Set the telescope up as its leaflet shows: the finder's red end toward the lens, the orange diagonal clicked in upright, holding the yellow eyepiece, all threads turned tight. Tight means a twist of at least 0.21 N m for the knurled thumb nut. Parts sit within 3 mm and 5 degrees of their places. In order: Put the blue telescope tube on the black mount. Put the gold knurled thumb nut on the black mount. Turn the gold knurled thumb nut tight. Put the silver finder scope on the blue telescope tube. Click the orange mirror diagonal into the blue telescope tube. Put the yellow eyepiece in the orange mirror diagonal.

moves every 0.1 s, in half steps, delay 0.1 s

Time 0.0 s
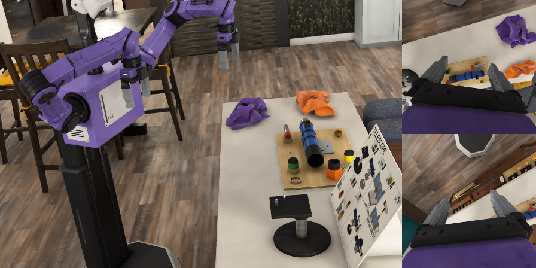C525 R424675698500600500546500589094e357635649 L508673767500600500547500589094e458632833

hold
R500494500 L500494500
R500482500e500482500 L500482500e500482500
R500464500e500464500 L500462500e500464500
R500446500e500448502 L498444500e498448500
R498436500e499442504 L498436500e498442498
R498436500e499440504 L498436500e497442497
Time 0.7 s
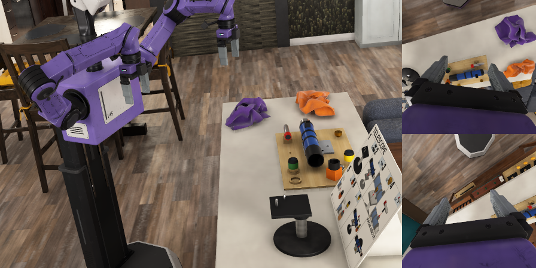C525 R424669698500600500546500589094e357628650 L508667767500600500547500589094e458625832

R500440500e500442502 L500440500e498444498
R500446500e500446500 L500446500e500446500
R500456500e501450496 L502456500e503450503
R500472500e501464494 L500472500e503462505
hold
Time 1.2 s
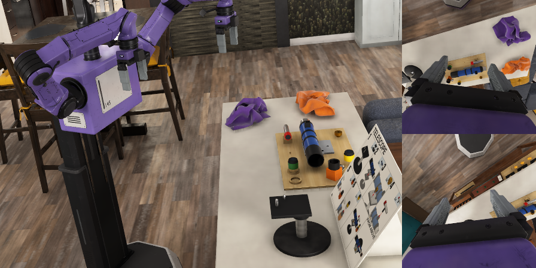C525 R424658698500600500546500589094e357619650 L508656766500600500547500589094e458616832

hold
hold
hold
B502500497
B508500489
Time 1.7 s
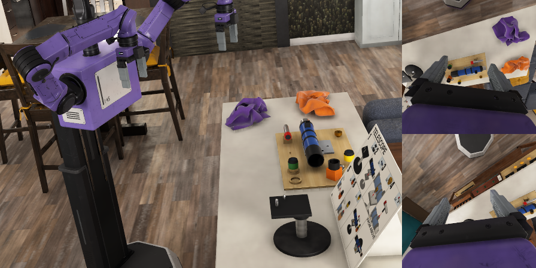C525 R424657698500600500546500589094e357616649 L508655766500600500547500589094e458614833

B518500476
B529499462
L508504490 B538498449
R506504489 B545498439
L504502491 B550497433
